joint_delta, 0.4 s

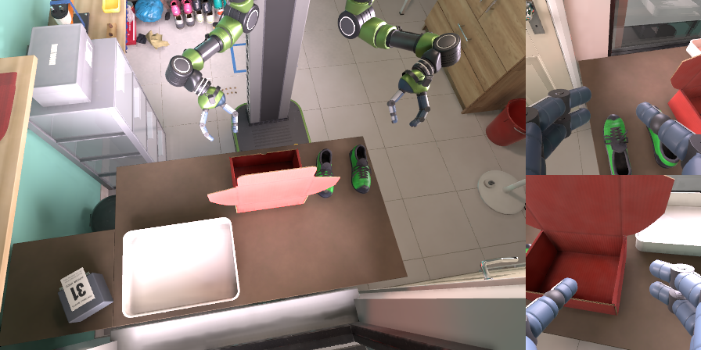R joints 45 -17 118 65 -105 30, 435 -308 261, 80 14 -59, 18 -98 0, 70, tips 0 -44 146, 12 43 147, -12 43 147. L joints 30 1 115 69 -105 44, 548 267 350, 78 -31 -55, -37 -93 0, 43, tips 0 31 145, 12 -29 147, -12 -29 146. Torso joints 794. Base. Camera 972 -309 1171, -36 11 -93, 20 98 3

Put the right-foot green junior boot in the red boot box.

R500500500500500500501t500500500i500501500m500501500 L500500500500500500501t500500500i500500500m500500500 B508621430
